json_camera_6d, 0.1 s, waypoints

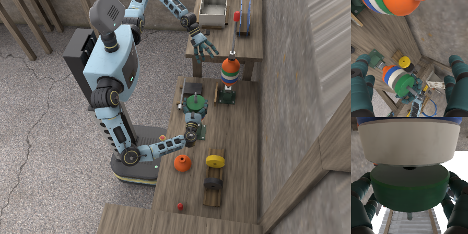R 108 -75 1493, 17 -83 52, -98 -10 16, 100, tips 19 -58 131, 19 58 131, -19 55 132, -19 -55 131. L 176 -330 1542, 48 85 20, 46 -6 -89, 112, tips 19 66 131, 19 -66 131, -19 -66 131, -19 66 131. Base. Camera 2125, -8 -55 -83
{"right": {"position": [0.108, -0.075, 1.493], "rotation": [0.082, 0.542, 0.836, -0.981, -0.102, 0.163], "gripper": 0.100, "thumb": [0.019, -0.058, 0.131], "index": [0.019, 0.058, 0.131], "middle": [-0.019, 0.055, 0.132], "ring": [-0.019, -0.055, 0.131]}, "left": {"position": [0.176, -0.330, 1.542], "rotation": [0.744, -0.519, 0.422, 0.461, -0.058, -0.885], "gripper": 0.112, "thumb": [0.019, 0.066, 0.131], "index": [0.019, -0.066, 0.131], "middle": [-0.019, -0.066, 0.131], "ring": [-0.019, 0.066, 0.131]}, "base": [0.000, 0.000, 0.000]}

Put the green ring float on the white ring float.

{"right": {"position": [0.109, -0.067, 1.504], "rotation": [0.087, 0.555, 0.827, -0.980, -0.100, 0.171], "gripper": 0.085, "thumb": [0.019, -0.053, 0.132], "index": [0.019, 0.051, 0.133], "middle": [-0.019, 0.051, 0.133], "ring": [-0.019, -0.051, 0.132]}, "left": {"position": [0.176, -0.330, 1.542], "rotation": [0.743, -0.516, 0.427, 0.464, -0.063, -0.884], "gripper": 0.111, "thumb": [0.019, 0.066, 0.131], "index": [0.019, -0.066, 0.131], "middle": [-0.019, -0.065, 0.131], "ring": [-0.019, 0.066, 0.131]}, "base": [0.000, 0.000, 0.000]}
